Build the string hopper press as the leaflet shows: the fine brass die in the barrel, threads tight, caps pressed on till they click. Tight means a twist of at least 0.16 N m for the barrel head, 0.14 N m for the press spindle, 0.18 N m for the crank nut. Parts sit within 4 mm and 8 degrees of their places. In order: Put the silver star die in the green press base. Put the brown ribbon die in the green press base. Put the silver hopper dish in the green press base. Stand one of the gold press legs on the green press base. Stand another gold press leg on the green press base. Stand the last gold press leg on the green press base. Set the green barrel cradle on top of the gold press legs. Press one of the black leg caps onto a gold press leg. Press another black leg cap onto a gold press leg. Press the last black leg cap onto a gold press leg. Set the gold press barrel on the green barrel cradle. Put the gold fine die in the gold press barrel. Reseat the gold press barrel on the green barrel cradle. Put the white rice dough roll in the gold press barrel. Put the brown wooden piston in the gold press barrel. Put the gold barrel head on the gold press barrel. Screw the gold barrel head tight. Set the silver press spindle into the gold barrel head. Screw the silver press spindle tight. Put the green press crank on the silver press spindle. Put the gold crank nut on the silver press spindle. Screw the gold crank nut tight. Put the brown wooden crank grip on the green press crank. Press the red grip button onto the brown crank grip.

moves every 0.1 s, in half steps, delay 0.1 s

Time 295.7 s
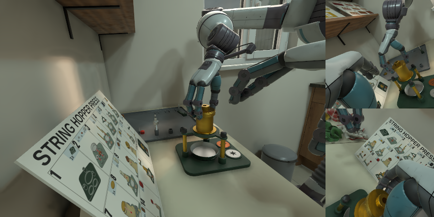C519 R533546364500600501416501445060t521517653i533598655m509598654e573451486 L549531311473590535554544428119t521514652i530370654m506370654e644442197

R500500500501534502500
R500500500500534500500
R500500500500532503500e483502475
R500500500501532502500
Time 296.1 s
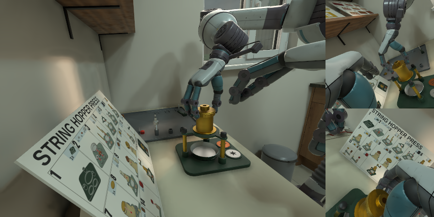C519 R533546364500600500406500467060t521517653i533598655m509598654e570453483 L549531311473590535554544428119t521514652i530370654m506370654e644442197

R502500499501534502500
R500500497501534502500
R500500500501534502500
R500500500501532502500e480500465
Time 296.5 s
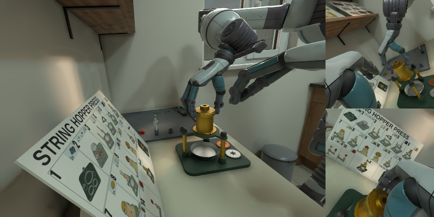C519 R533546364500600500400500491060t521517653i533598655m509598654e566454477 L549531311473590535554544428119t521514652i530370654m506370654e644442197

R500500500501534502500
R500500497501534502500
R500500497501534502500
R500500500501532502500e481500463
